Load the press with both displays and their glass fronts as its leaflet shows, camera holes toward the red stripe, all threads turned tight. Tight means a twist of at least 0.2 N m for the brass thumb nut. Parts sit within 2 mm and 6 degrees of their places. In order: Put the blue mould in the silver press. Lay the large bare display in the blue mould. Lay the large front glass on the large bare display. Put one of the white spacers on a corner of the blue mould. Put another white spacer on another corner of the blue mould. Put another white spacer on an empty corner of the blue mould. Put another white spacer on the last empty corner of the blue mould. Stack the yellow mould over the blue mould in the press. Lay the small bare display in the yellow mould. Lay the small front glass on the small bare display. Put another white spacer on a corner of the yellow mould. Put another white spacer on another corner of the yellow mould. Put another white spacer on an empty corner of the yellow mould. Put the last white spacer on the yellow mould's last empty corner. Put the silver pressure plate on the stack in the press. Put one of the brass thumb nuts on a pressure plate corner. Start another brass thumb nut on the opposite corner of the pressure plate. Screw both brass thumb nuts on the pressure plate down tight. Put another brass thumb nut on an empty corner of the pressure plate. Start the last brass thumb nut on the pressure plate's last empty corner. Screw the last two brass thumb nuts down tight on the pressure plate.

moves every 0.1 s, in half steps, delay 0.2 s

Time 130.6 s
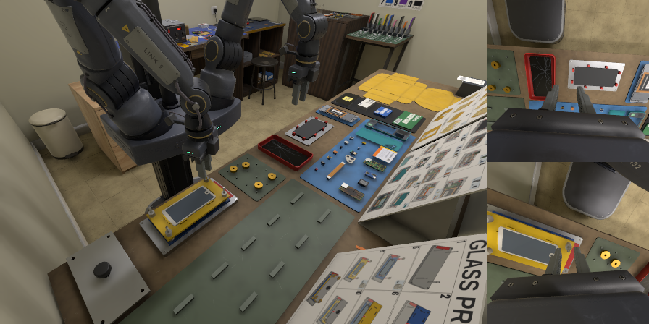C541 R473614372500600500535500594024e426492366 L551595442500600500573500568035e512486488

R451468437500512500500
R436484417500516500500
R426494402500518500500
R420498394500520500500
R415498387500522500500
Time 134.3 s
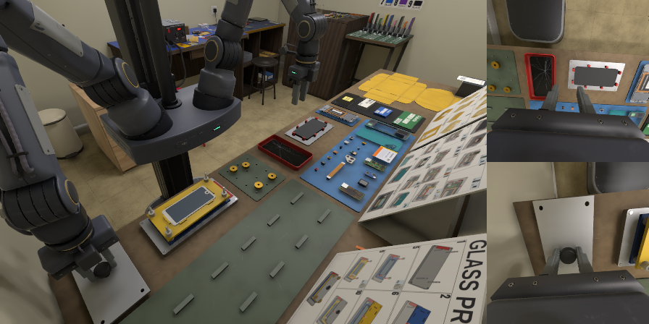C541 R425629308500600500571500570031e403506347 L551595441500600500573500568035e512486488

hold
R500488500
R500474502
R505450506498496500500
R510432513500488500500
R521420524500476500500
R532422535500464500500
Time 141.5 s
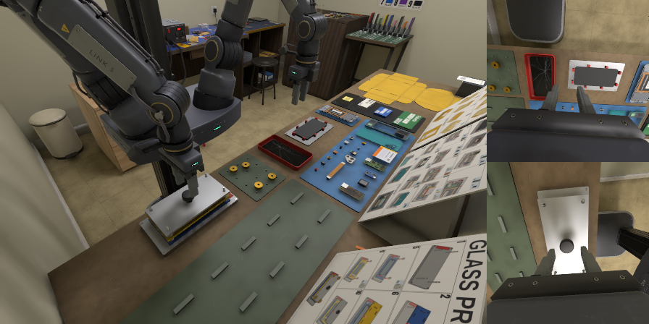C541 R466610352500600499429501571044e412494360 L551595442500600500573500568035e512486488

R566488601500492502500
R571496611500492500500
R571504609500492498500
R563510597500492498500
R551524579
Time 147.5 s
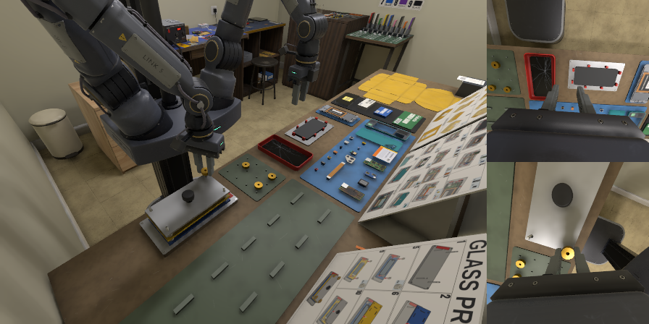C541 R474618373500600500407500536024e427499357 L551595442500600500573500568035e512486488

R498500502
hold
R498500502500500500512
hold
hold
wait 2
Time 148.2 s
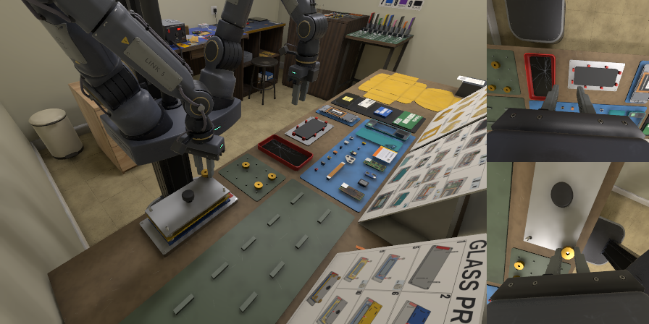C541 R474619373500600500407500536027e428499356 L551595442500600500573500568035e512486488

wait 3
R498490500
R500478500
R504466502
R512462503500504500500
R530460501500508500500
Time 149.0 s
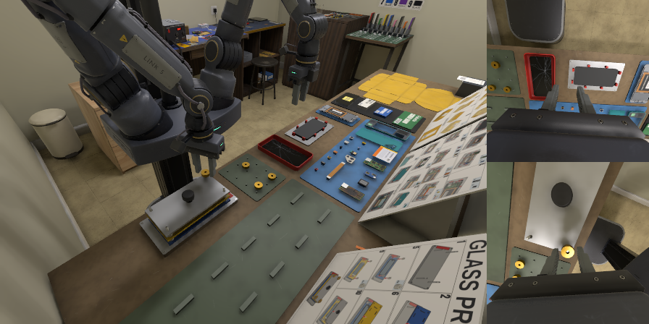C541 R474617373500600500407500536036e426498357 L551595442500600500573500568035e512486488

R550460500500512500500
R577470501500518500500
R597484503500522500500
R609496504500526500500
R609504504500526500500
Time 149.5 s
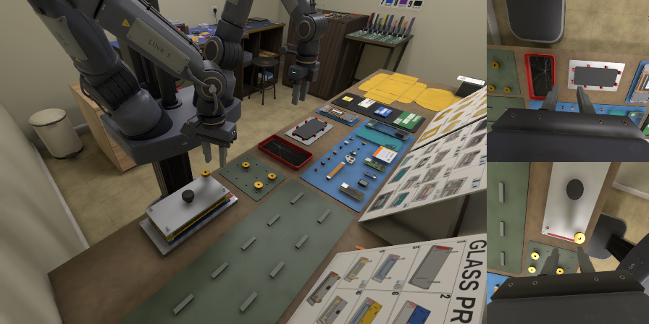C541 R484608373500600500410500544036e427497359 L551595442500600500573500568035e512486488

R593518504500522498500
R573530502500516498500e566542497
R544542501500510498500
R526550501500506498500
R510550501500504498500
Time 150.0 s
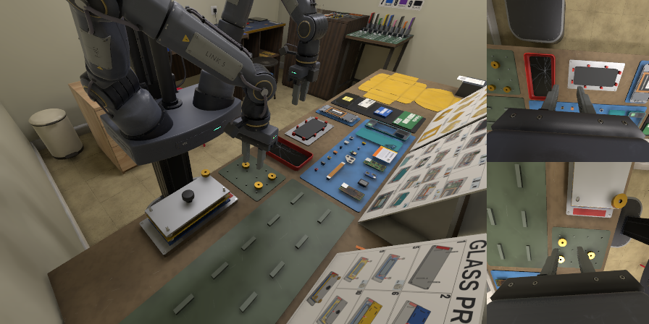C541 R509611374500600500420500561036e447506358 L551595442500600500573500568035e512486488

R502544500
R498532500
R498520500
hold
hold
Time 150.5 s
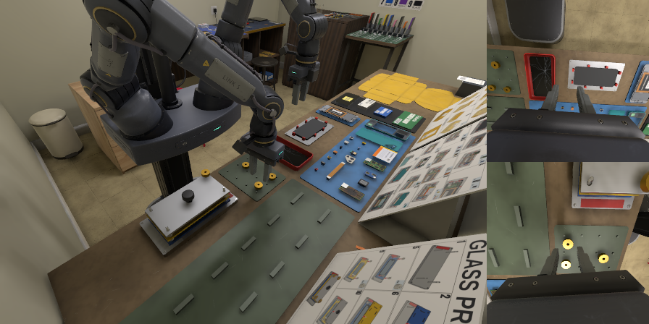C541 R513622374500600500423500563036e455513358 L551595442500600500573500568035e512486488

hold
R498522500
R498544500
R496548500
R498534500
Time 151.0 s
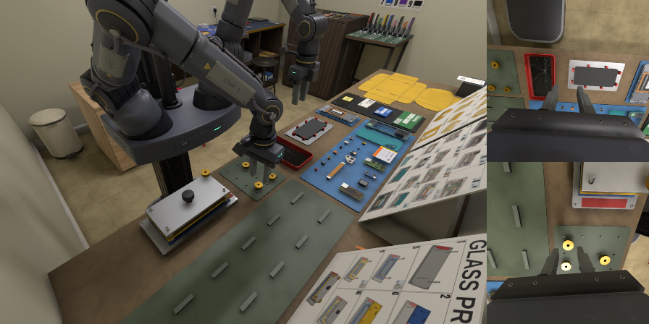C541 R513625374500600500423500563036e456514357 L551595442500600500573500568035e512486488

R498518500
hold
hold
R498498500500500500479
hold
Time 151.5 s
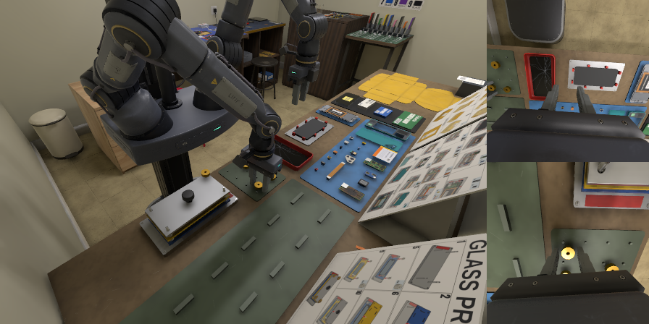C541 R513633374500600500423500563036e460519357 L551595442500600500573500568035e512486488

hold
hold
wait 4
R496488500 L491500495500494498500
R496474500 L483502488500488498500
R491452495500496500500 L469504473500478500500
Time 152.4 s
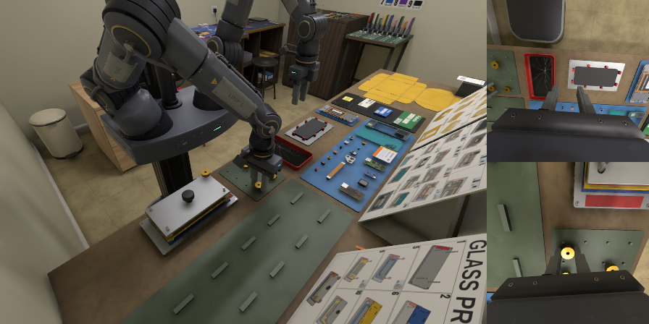C541 R513633374500600500423500563025e460519357 L551595442500600500573500569035e512486488

R480438486500488500500 L453508461500468500500
R462430470500478500500 L435514443500454500500
R445432456500468500500 L420516431498442500500
R425446438500456500500 L408518420498432500500
R407464426500448500500 L404520414500428500500
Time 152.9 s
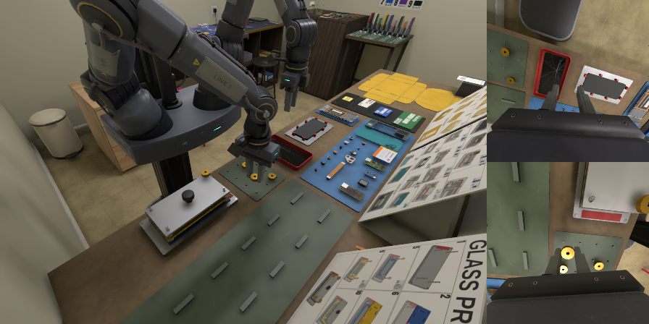C541 R506617368500600500414500552025e447509355 L538598430500600500545500589035e513486482

R394482413500444500500 L399522409500424500500
R387496410500446502500 L399522411498424500500
R385502408500454502500 L399522411498424500500
R389502410500464500500e400496487 L400522413498424500500
R396502415498476500500e411498494 L399522409498422500500
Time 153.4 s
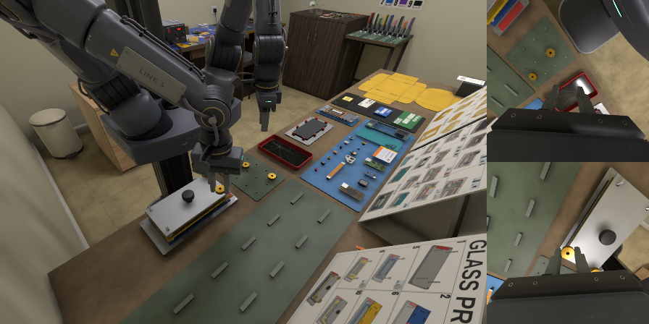C541 R483613349500600500401500513025e425505349 L515603410501600500489500599035e512486465

R409502428498486500500e432498502 L401522413498424502500
R427502444 L404522414498426502500
R449500459 L410520420498430500500
R467500476 L419516427498438500500
R482498486 L429514438498446500500e424526450
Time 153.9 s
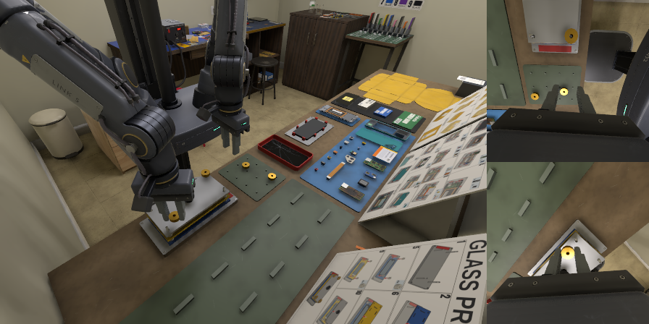C541 R459614330500600500400500497025e402504349 L487610385501600501426500567035e492491435

R494500497 L446512454498458500500e430522466
L462508466498470500500e439518477
L478504480498482500500e458512487
L487500489498490500500e473508493
R500498502 L496500498e484504498
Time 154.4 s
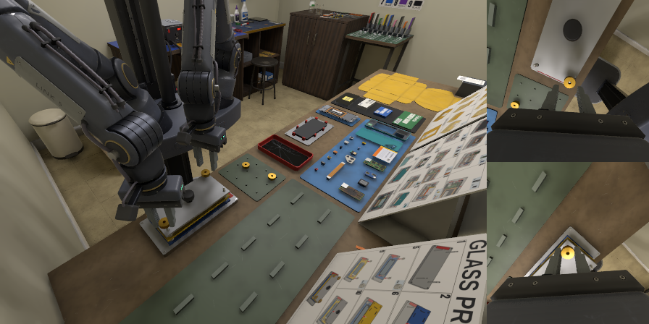C541 R456614328500600500400500497025e401504349 L474613373501600500407501538035e475497427

L500500500e488504497
Le494502499
L500500502
hold
hold
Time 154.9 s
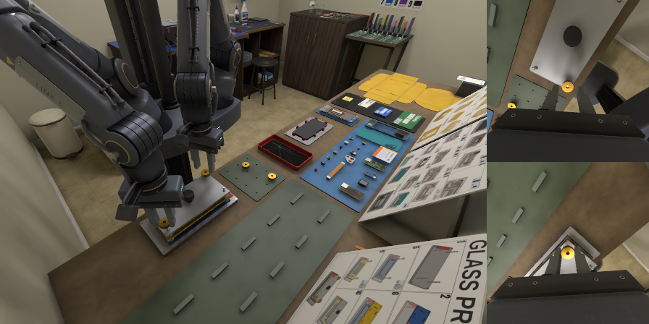C541 R456614328500600500400500497025e401504349 L474613373501600500407501536035e473497427

hold
hold
R502498504 L500498504
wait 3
R498500504 L502510502
R499504506 L502522502e490512485
R498510504 L502526504e486516481
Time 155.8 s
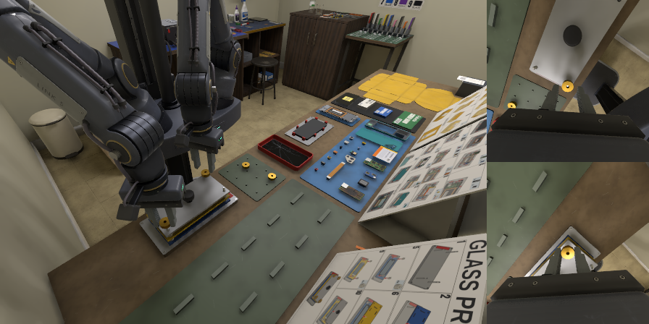C541 R457614328500600500400500497025e401504349 L474613373501600500407501536035e473497427

R500514504 L500522504e484514486
R500510504 L500514502e493510491
Le497506494
R500498502
hold
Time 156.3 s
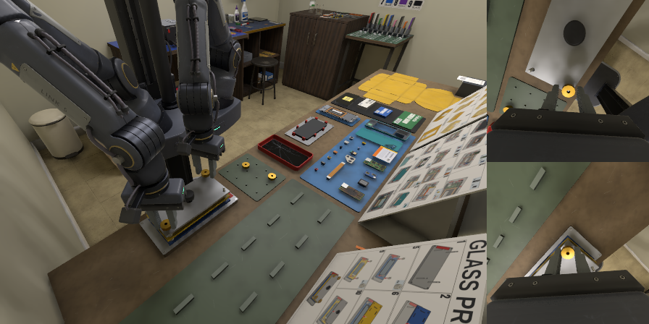C541 R456617328500600500400500497025e402505348 L474619373501600500407501536035e470500424

hold
R500506502
R500512502 L500498502500500502479
R500510502
hold
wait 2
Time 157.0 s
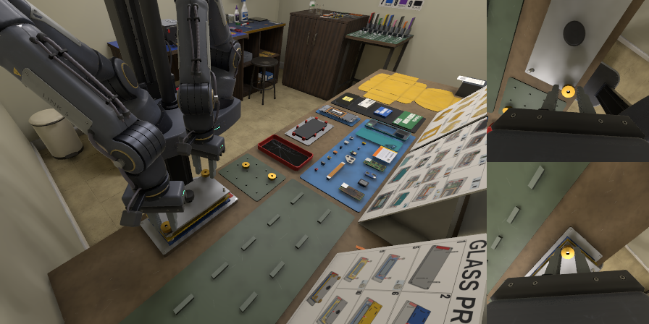C541 R456619328500600500400500497025e402506347 L474619373500600500407500536035e471500423

hold
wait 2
R502500502500546500500 L502498502500546498500
R502500502500594500500 L502498502500594498500
R500500502500618500500 L502498502500618500500
R500500502500622500500 L500500502500620500500
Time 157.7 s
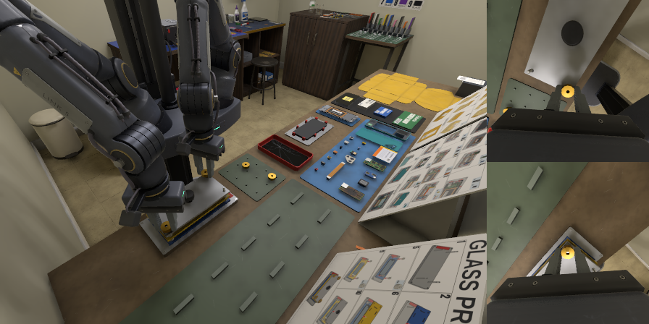C541 R456619328500600500400500507025e403506347 L474619373500600500411500546023e472500423

R500500502500620500500 L500500502500618500500
R500500504500620500500 L500500502500622500500
R498500504500618500500 L500500504500618500500
R498500504500620500500 L500500504500620500500
R498500504500620500500 L500500504500618500500
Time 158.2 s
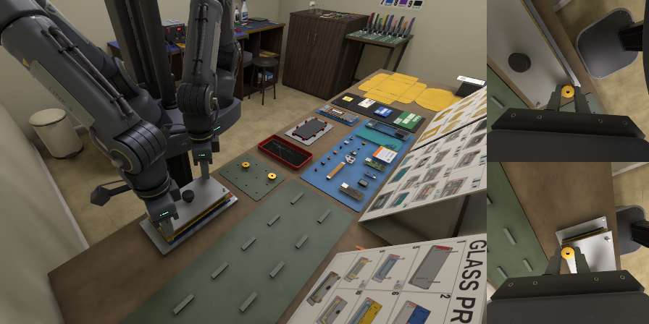C541 R457619328500600500457500590025e409502351 L474619373500600500496500600023e484500422

R499500506502620500500 L500500504500620500500
R499500506502620500500 L500500504500620500500e556516494
R499500506502618500500 L500500504500618500500
R499502506502618502500e525494511 L500500504500618500500
R499502508502620500500 L502500504500618500500
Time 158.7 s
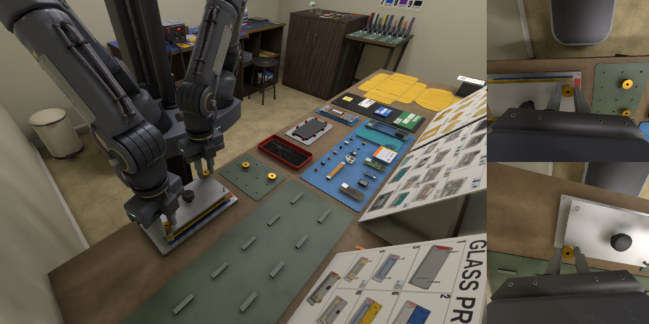C541 R457619328501600499558500582025e416498355 L474619373500600500585500552023e497502421

R501502508502618500500 L502500504500618500500
R501502508502620500500 L502500504500620500500
R501502508502620500500 L502500504500620500500
R501502508500620500500 L502500504500620500500
R501500506500620500500 L502500504500620498500
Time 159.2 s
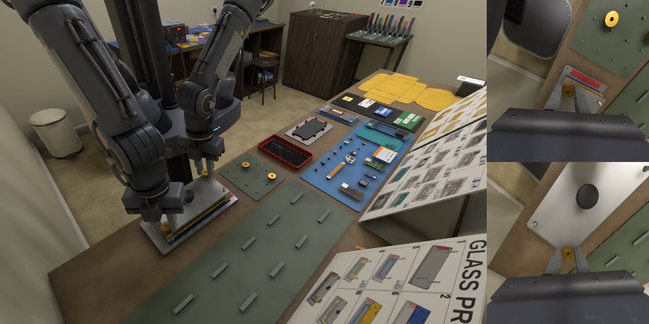C541 R456619328500600500600500491024e423496359 L474619373500600500588500452023e509508420

R501500506500618500500 L502500504500618498500
R501500506500618500500e534500516 L502500504500616500500e540532493
R501500506500620500500 L502500504500620500500
R501502506500618500500 L502500504500618498500
R501502506500618500500 L502500502500618498500
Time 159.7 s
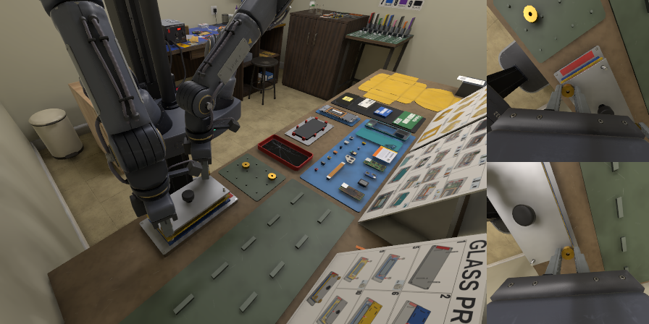C541 R456619328500600500540500408024e431495364 L474619373500600500501500400023e519515419

R501502506500618500500 L502500502500618500500
R501502506500616500500 L502500502500616500500e530534497
R501502506500602500500 L502500502500600498500
R501502506500578500510e541510522 L502500502500578500510
R501502506500544500509 L502500502500546500509
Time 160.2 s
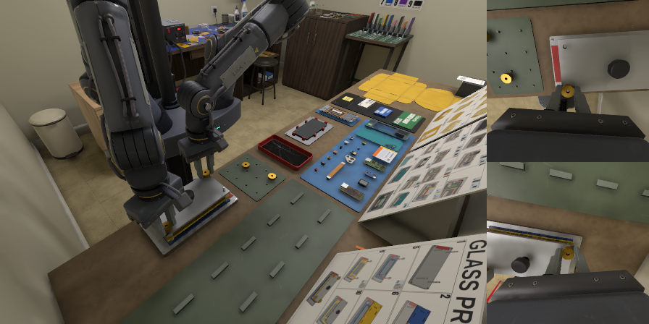C541 R456619328500600500441500420024e442495370 L474619373500600500414500449023e526522417

R501502506500516500500
hold
hold
hold
hold
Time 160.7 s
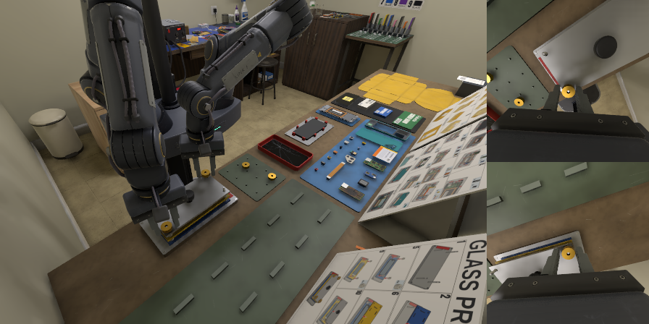C541 R456619328500600500415500447033e447497373 L474619373500600500401500484032e528525417

hold
R500498502
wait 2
R500498502500452500500 L498498502500452500500
R500498502500404500500 L498500502500404500500
R498498502500378500500 L500500502500378498500e476472503
R498498502500378500500 L500500502500378500500
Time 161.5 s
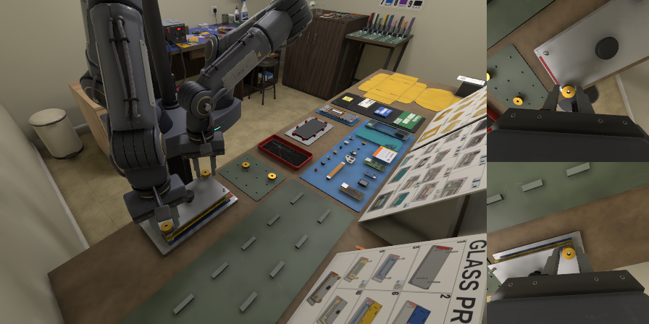C541 R457619328500600500429500429033e443496371 L474619373500600500407500463032e526522417

R500498502500378500500 L500498502498376500500
R500498502500378500500 L500498502500378500500
R500498502500378500500 L498500504500378500500
R500498502500378500500 L500500502500378500500e470474501
R498500502500378500500 L500498502500378500500
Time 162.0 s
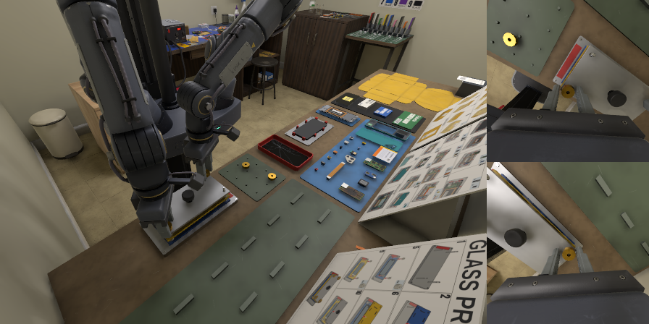C541 R457619328500600500519500402033e435495366 L474619373500600500479500402032e520516418

R498500502500380500500 L500498502500378500500
R500498502500380500500 L500500502500378500500
R500498502500378500500 L500500502500378500500
R500498502500380500500 L500500502500380500500
R500498502500378500500 L498498502500376500500
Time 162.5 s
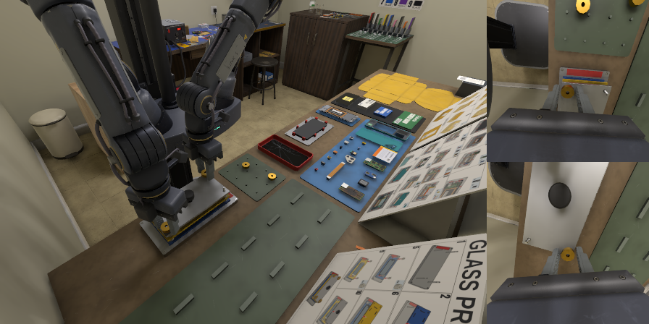C541 R456619328500600500596500472033e426496360 L474619373500600500578500437032e511509419

R500498502500376500500 L500500504500376500500e460482505
R498500504500378500500 L500498502500378500500
R500500504500378500500 L500500502500378500500
R500498502500380500500 L500498502498380500500
R500498502500378500500 L500500504498380500500
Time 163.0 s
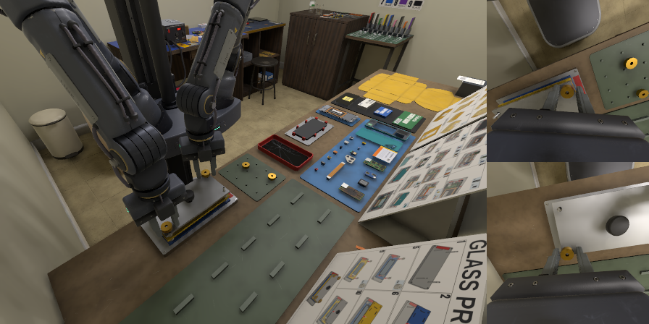C541 R456620328500600500569500572033e418498355 L474620373500600500592500540032e499504420

R500498502500378500500 L500500504500378500500
R500498502498378500500 L500500502500378500500
R500498502498378500500 L500500502500378500500
R500500504500376500500 L500500502500376500500e454498503
R498500504500380500500 L500500502500380500500
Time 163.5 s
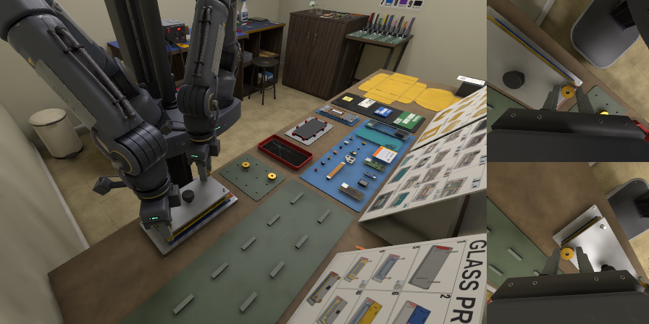C541 R456619328500600500469500595033e411501351 L474620373500600500508500600032e486500421

R500498502500400500500 L500498502500400500500
R500498502500420500482 L498498504500422500482
R500498502500454500500 L500500504500456500500
L500500502500484500500
hold
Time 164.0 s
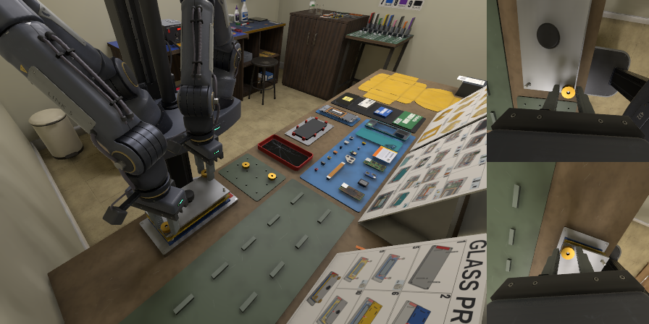C541 R456620328500600500404500529033e406504348 L474620373500600500423500564032e475500422

R500498502500500500500 L500498500498500498500
hold
hold
hold
R500500502500548500500 L500498502500550500500
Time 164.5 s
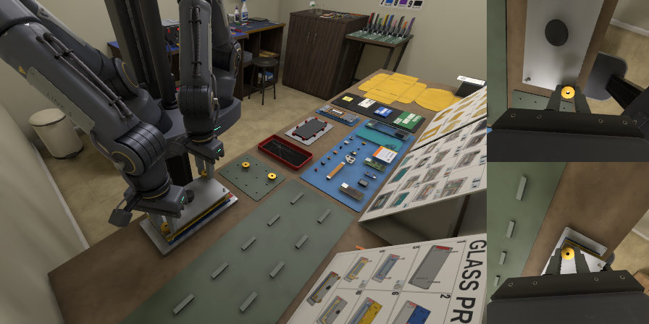C541 R456620328500600500402500522024e405505348 L474620373500600500419500558023e473500422

R500500502500598500500 L500498502500598500500
R500500502500620500500 L500498502500620500500
R500500502500624500500e519488510 L500498502500624500500
R498500504500622500500 L500498502500620500500
R498500504500624500500 L500498502500622500500e562508495
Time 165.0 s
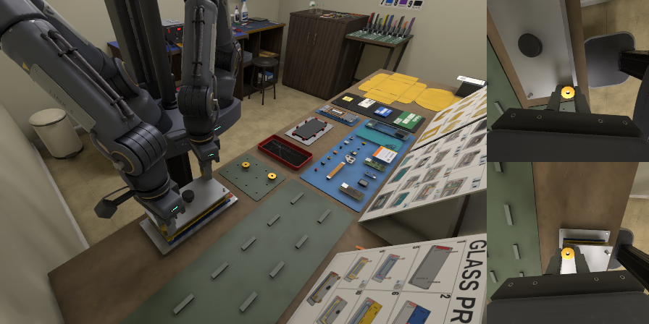C541 R457620328500600500428500570024e409503350 L474620373500600500461500592023e480500422

R498500504500622500500 L500498504500622500500
R498500504500624500500 L500498504500624500500
R499500506500622500500 L500498504500622500500
R499500506500624500500 L500498504500624500500
R499500506500624500500 L500498504500624500500
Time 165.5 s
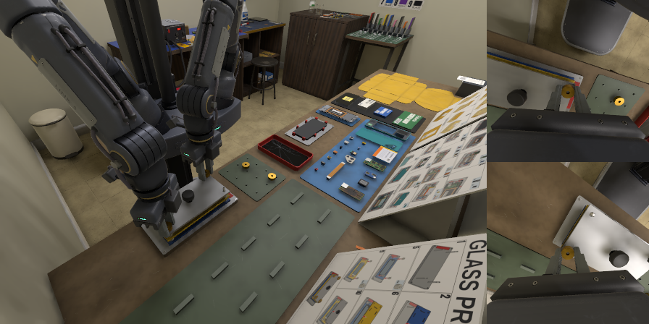C541 R457620328501600500527500596024e414499353 L474620373500600500563500578023e494502421

R499500508502622500500 L500498504502622500500
R499500508502624500500 L501498506502624500500
R499500508502622500500 L501498506500620500500
R501500508502622500500 L503498506500622500500
R501500508502620500500 L503498506500620500500
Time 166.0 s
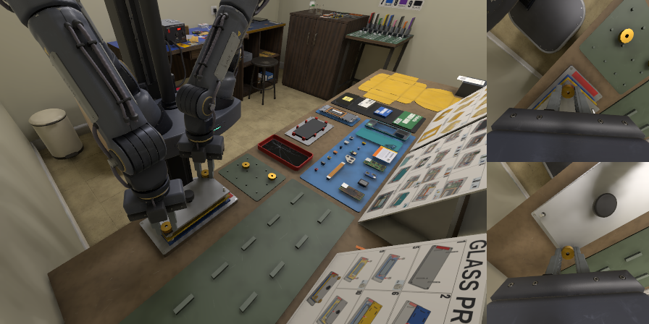C541 R456620327500600499598500519024e422497358 L474620373500600500598500479023e506507419

R501500508502624500500 L502498504500624498500e546532495
R503500508502624500500 L502498504500622498500
R503500508500622500500e534500516 L502498504500622498500
R503500508500620500500e536500518 L504498504500622500500
R505500507500622500500 L504498504500622500500
